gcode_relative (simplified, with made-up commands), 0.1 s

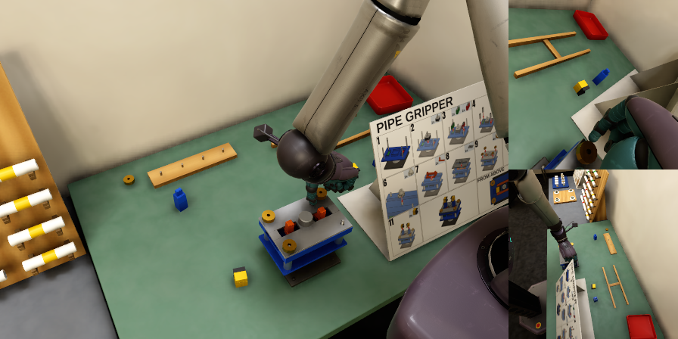R 425 -32 126, 0 0 -100, 18 -98 0, 20, tips 17 21 125, 16 70 125, 6 43 74, -10 40 65, -21 39 60. Camera 64 433 807, 53 -43 -73, -63 -78 0

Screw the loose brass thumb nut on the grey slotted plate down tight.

G91 G1 X1.2 Y0.0 Z0.4 A0.1 B0.0 C0.5 S13.6
M100 (thumb) -0.1 2.3 0.5
